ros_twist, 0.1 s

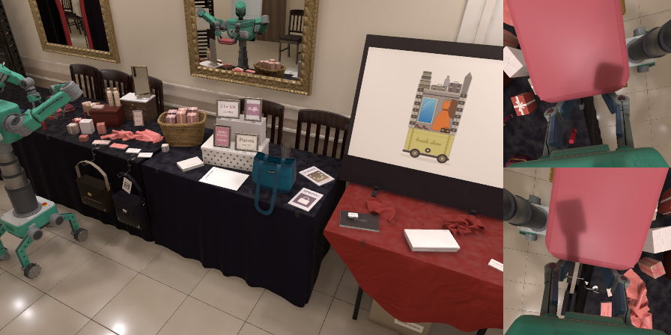R 402 -103 267, 0 27 -96, 100 0 0, 45. L 403 103 267, 0 -27 -96, -100 0 0, 44. Base. Camera -1169 -2519 1345, 76 40 -52, 46 -89 -1

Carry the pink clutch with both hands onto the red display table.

right_twist: {linear: {x: 0.000, y: 0.000, z: 0.000}, angular: {x: 0.00, y: 0.00, z: 0.00}}
right_gripper: {position: 0.044}
left_twist: {linear: {x: 0.000, y: 0.000, z: 0.000}, angular: {x: 0.00, y: 0.00, z: 0.00}}
left_gripper: {position: 0.044}
cmd_vel: {linear: {x: -0.009, y: -0.049}, angular: {z: 0.00}}
